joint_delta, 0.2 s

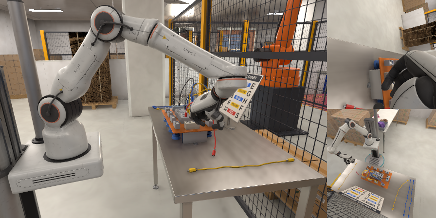R joints 27 32 87 -105 -101 40, 635 -105 1058, 47 25 -85, -48 88 -1, 16, tips 24 40 155, 24 94 156, 9 62 105, -14 57 94, -30 56 85. Torso joints 588. Base. Camera 201 -784 1368, 30 91 -28, 95 -32 -1

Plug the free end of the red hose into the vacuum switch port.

R471562385489393589500t499499500i499500500m500500500r500500499l500500500
